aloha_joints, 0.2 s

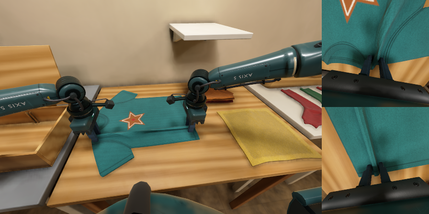R joints 116 38 -127 109 -76 66 -27, 433 -176 794, 0 0 -100, 100 -2 0, 22. L joints 94 48 -99 108 -89 84 -31, 438 197 794, 0 0 -100, -100 1 0, 23. Torso joints 249. Base. Head -8 40. Camera 113 -12 1186, 76 -11 -64, -14 -99 0
[1.636, 0.830, -1.723, 1.882, -1.559, 1.462, -0.535, 0.21, 2.017, 0.664, -2.209, 1.901, -1.334, 1.145, -0.478, 0.20, 0.249, 0.000, 0.000, 0.000, -0.139, 0.700]

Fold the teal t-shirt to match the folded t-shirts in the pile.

[1.632, 0.829, -1.726, 1.881, -1.558, 1.462, -0.536, 0.20, 2.012, 0.665, -2.214, 1.902, -1.341, 1.138, -0.476, 0.20, 0.248, 0.000, 0.000, 0.000, -0.137, 0.702]
